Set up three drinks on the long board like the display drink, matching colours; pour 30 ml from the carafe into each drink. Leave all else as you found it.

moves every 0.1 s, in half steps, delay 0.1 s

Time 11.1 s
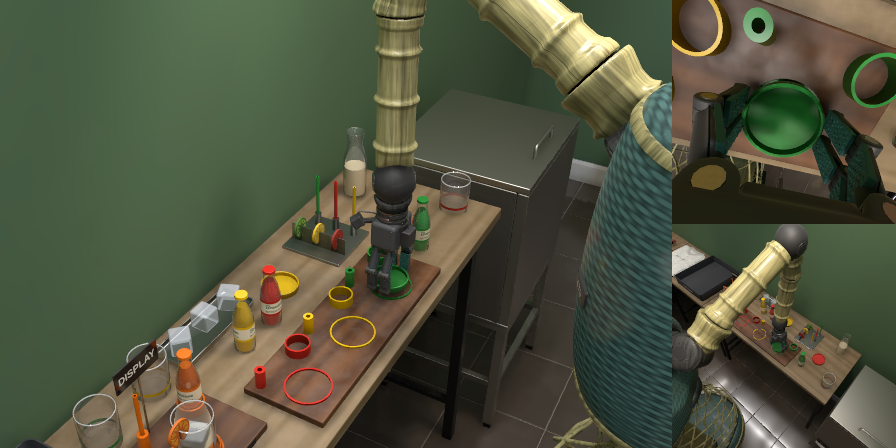C535 R527764584500600500549500587080e534586592

hold
hold
hold
R503508498
R507514496
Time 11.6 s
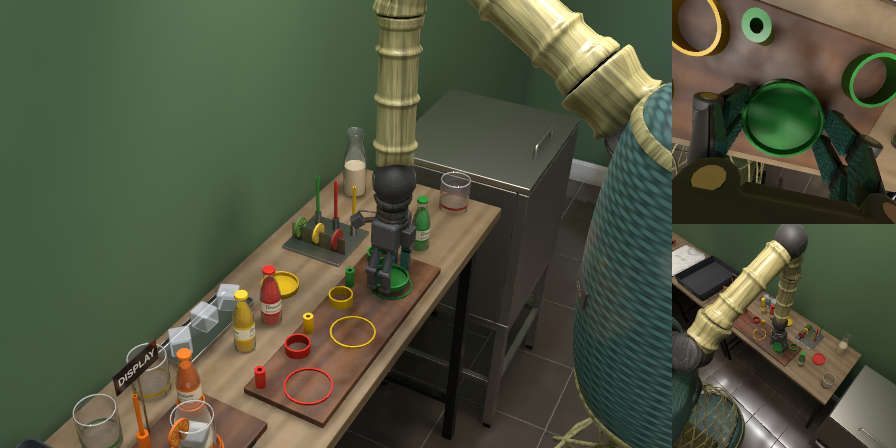C535 R527764584500600500549500587080e534587593

R505516497
R503516498
R502510499
hold
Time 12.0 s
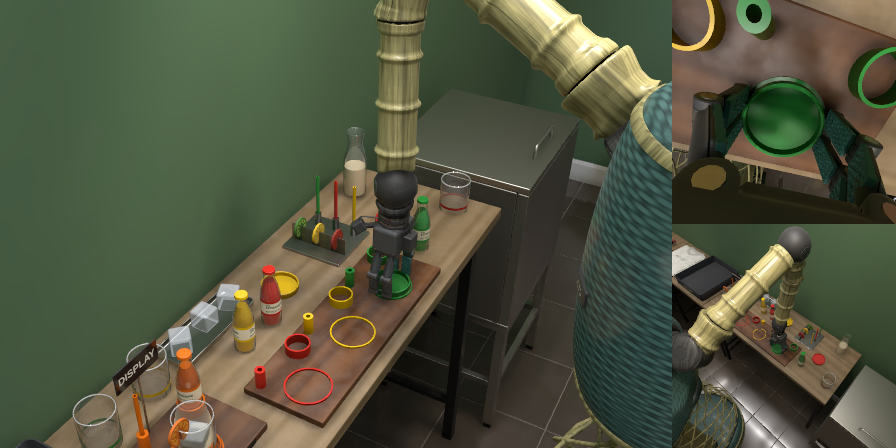C535 R528767584500600500549500587080e535590596

hold
hold
R500500500
hold
hold
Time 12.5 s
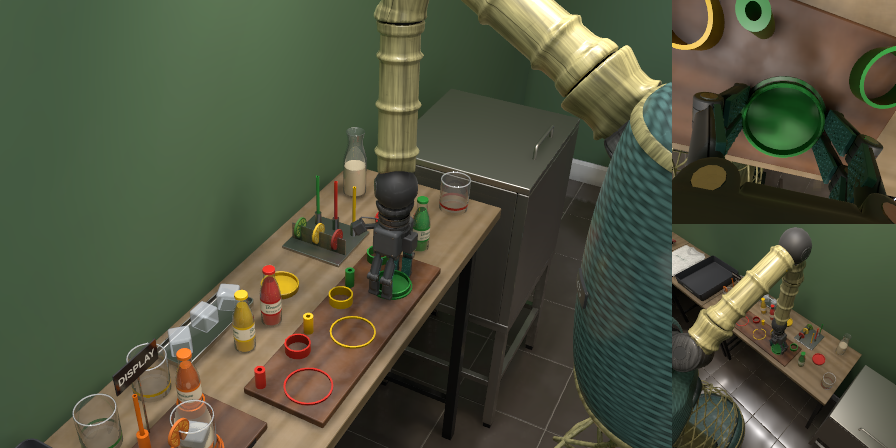C535 R528767584500600500549500587080e535590596

hold
R500500500500500500516
hold
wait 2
R501490497
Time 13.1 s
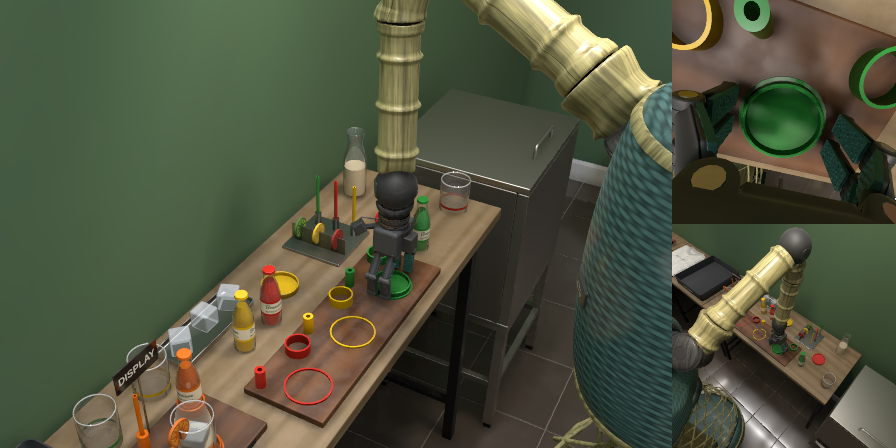C535 R528767584500600500549500587096e535590597

R501470497
R501444497
R501420497
R499404503
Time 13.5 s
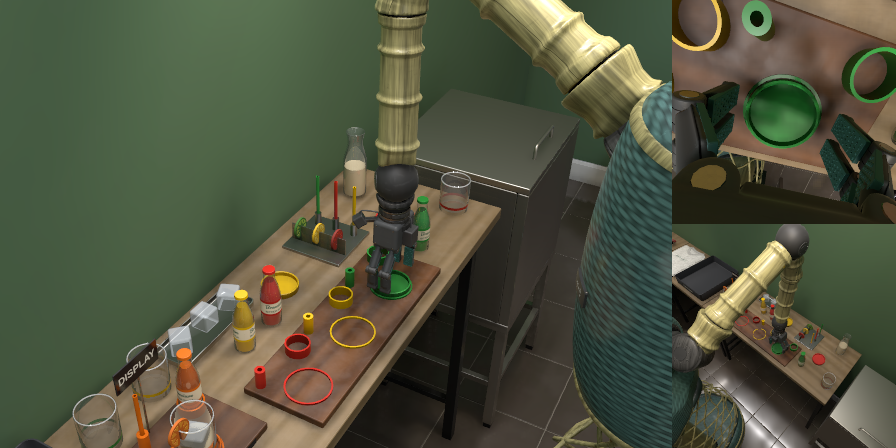C535 R528759584500600500549500587096e536578587

R500400514
R503410537502498499506
R505434564501494497500
R505462589499492498500e502484474
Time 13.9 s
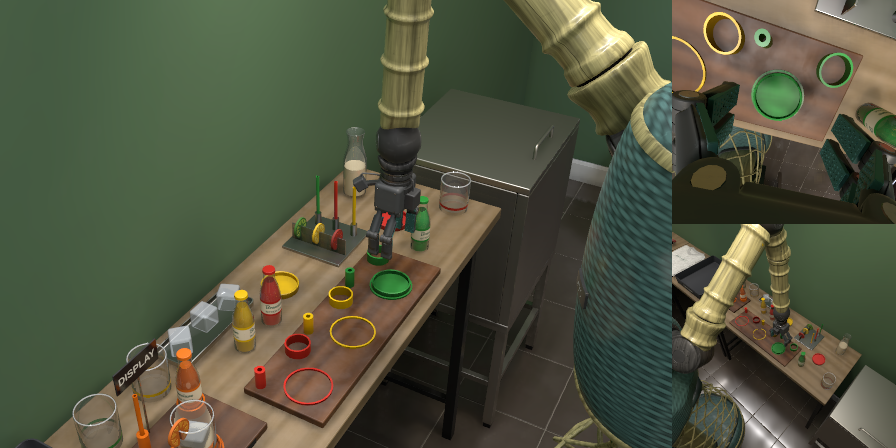C535 R529739589499600500548500588102e539562568

R505486603499492498500e500506514
R507502606500492500500e500520536
R509506605502492499500e501526545
R509506603502492499500e503526547
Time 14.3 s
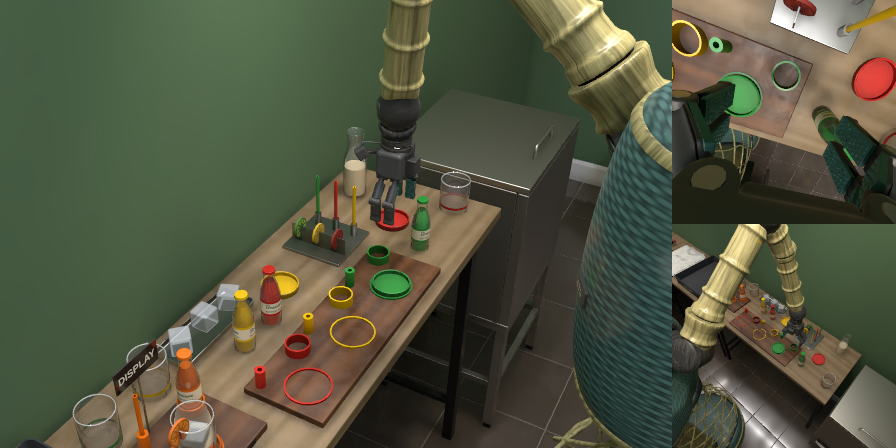C535 R530736612500600499543501590102e540565575

R506506602503492501500e504528548
R506510602503492501500
R507518599502490499500
R507534592502492499500
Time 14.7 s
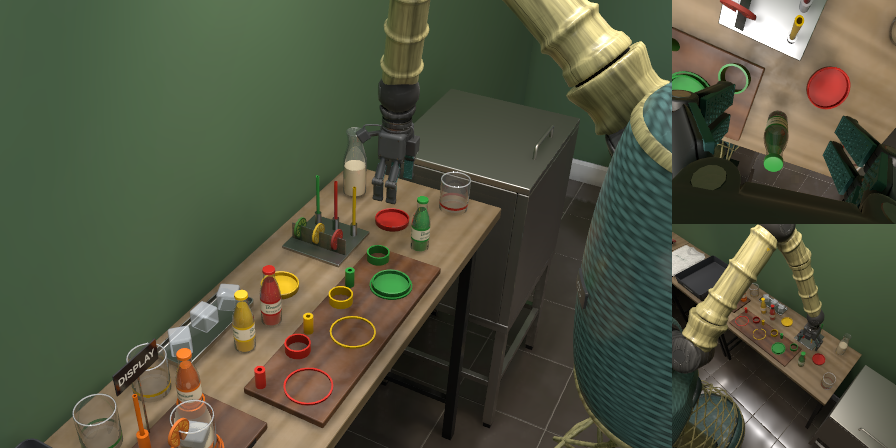C535 R531738634500600500537500593102e541572586

R506558576500494500500
R503578554501496502500
R503590529e495574561
R501588509
